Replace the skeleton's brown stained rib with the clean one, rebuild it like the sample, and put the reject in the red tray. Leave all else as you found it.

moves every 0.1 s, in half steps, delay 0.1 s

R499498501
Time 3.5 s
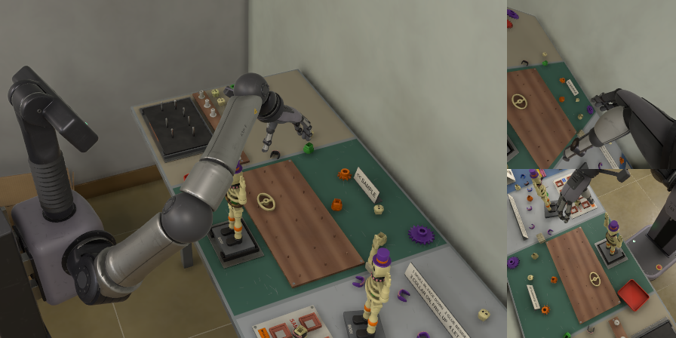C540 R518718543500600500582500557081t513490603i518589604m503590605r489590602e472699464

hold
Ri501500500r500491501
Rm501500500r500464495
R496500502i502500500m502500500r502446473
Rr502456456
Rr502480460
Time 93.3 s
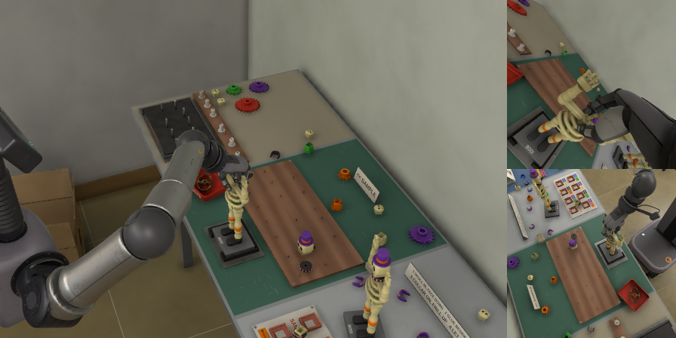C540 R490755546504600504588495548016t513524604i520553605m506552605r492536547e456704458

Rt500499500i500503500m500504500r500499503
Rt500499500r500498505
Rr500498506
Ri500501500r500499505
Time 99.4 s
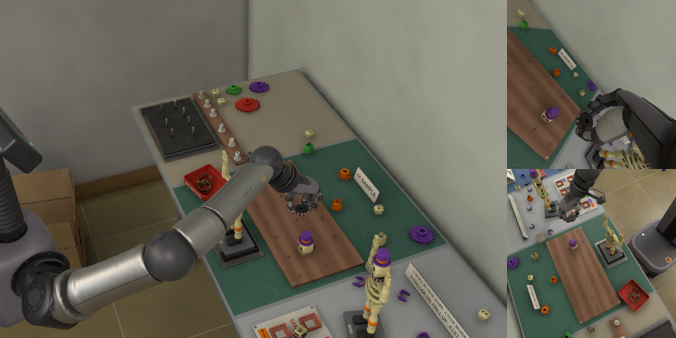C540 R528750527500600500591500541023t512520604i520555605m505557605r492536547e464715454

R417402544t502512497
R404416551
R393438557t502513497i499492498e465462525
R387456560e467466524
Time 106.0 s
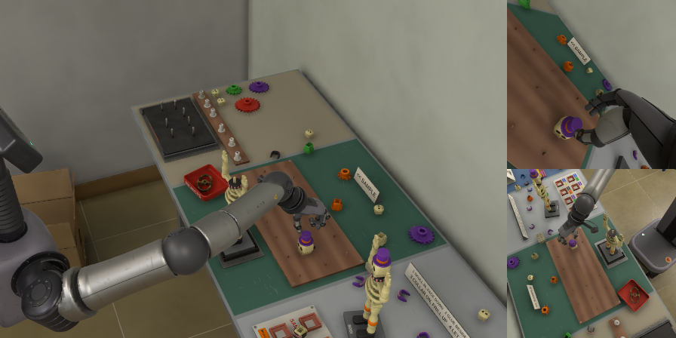C540 R536780537500600500592500540034t512516604i520563606m506562605r492534555e469726468

R493518499
R490536496500498500500
R491544498
R494538497
R497524500
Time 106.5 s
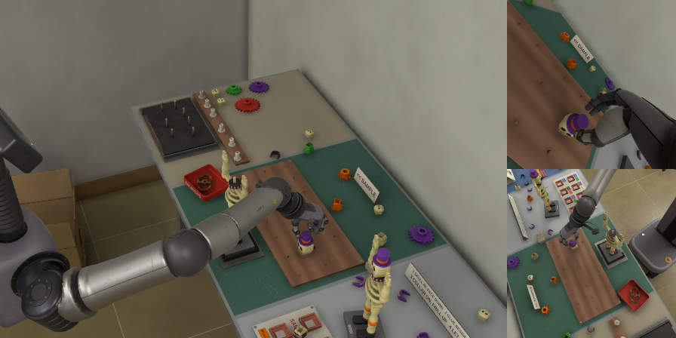C540 R535785537500600500591500541034t512516604i520563606m506562605r492534555e470727467

hold
R496502502
Rt500504500i500495500m500496500
Rt500512500i500487500m500489500
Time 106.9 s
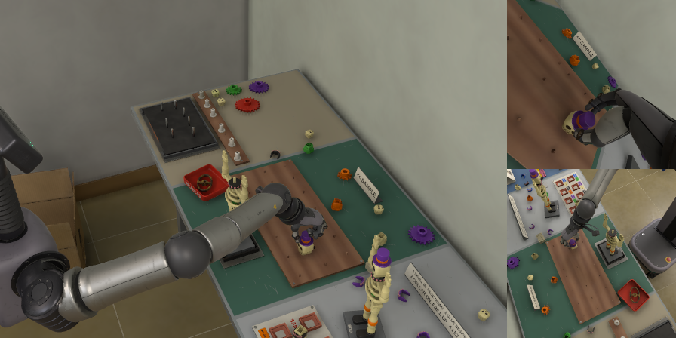C540 R535788537499600500591500541034t512516604i520563606m506562605r492534555e470728467

Rt500512500m500488500
Rt500510500i499493500m500495500
Rt501502499i499497499
Rt501511496i499494497m499496497r500500499
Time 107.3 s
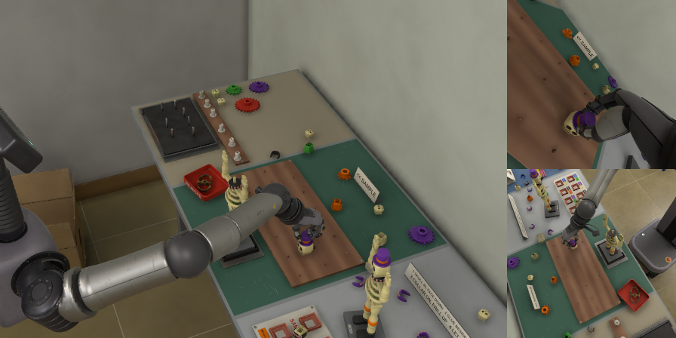C540 R534788537500600500591500541018t512523605i521553606m506554606r492534555e470728467

Rt502518493i498490496m499491496r500500497
Rt502521492i498489496m499491496
R497494500m500491497
R497476500t502517495i499490497m500492497r500500498
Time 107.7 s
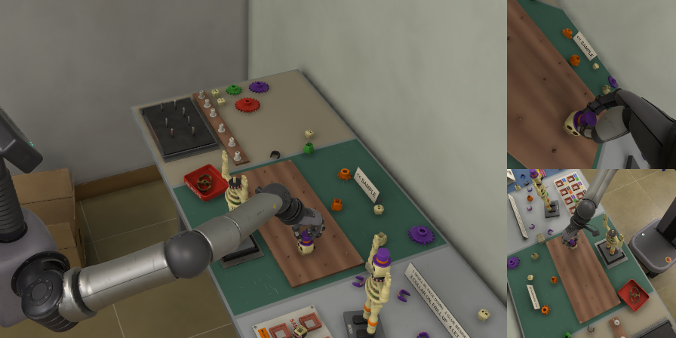C540 R534789537500600500591500541016t512525604i520552605m505553605r492534553e470728467

R497450500t502516495r500500498
R497416500r500500498
R495390503r500500498e487470496
R489372503t502514496i498492498m500493497r500500498e484464499
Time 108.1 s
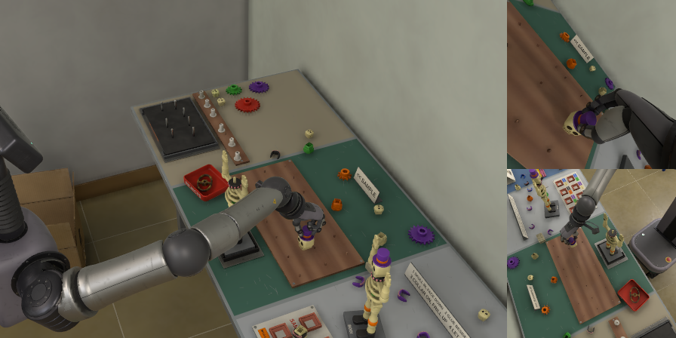C540 R534782537500600500591500541016t512524604i521552605m505554605r492534551e469725467

R485364502r500501498e480462504
R478362504e476458508
R471364506r500501499e472456513
R458368511e470454516
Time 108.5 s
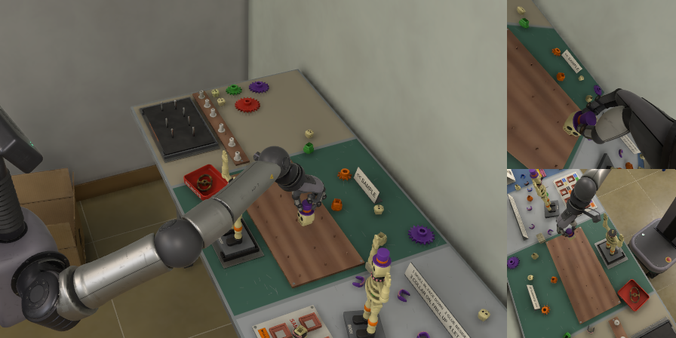C540 R533759537500600500591500541016t512524604i521552606m505553605r492535548e466719467

R447372511e465454515
R433380515r500501499e464454511
R417392517e461452505
R401408521e460450497
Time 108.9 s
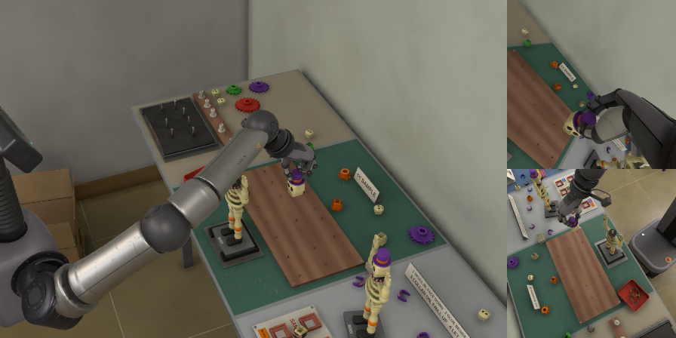C540 R525737539500600500591500541016t512524604i521552606m505553605r492535548e461711469

R388426523e458452490
R377450527e458454484
R377472527e461460481
R394504523e473472479
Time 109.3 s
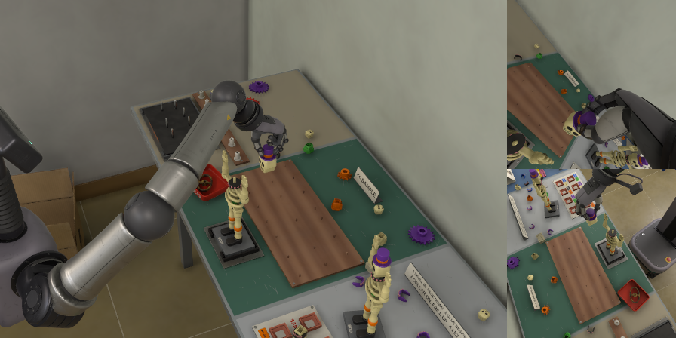C540 R507724543500600500591500541016t512524604i521552606m505553605r492536547e453702468

R420532517t502516495i498491497m500492497
R452552508500500500500t502519494i498490497
R478556504
R490542502
